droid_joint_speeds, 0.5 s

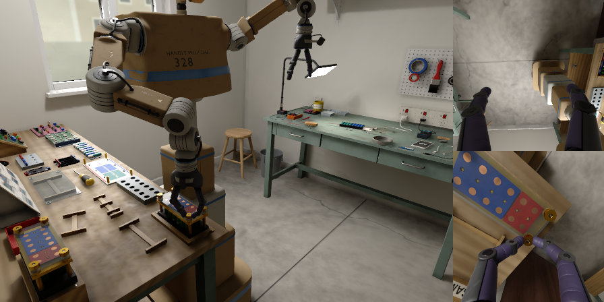R joints 60 33 -82 75 -74 -21 92, 394 -288 892, 0 0 -100, 83 56 0, 12, tips 0 -15 146, 0 14 146. L joints 135 39 -116 108 -84 33 -117, 362 304 1242, 0 0 -100, 0 -100 0, 126, tips 0 75 146, 0 -74 147. Torso joints 666. Base. Camera 984 -708 1371, -67 65 -36, 70 72 0

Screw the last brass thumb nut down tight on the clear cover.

[0.07, 0.02, -0.10, 0.06, 0.02, 0.06, -0.62, 0.76, 0.000, -0.025, 0.003, 0.000, 0.028, 0.004, 0.00, 0.00, 0.00, 0.00, 0.00, 0.00, 0.00, 0.00, 0.000, 0.000, 0.000, 0.000, 0.000, 0.000, 0.000, 0.000, 0.000, 0.000]
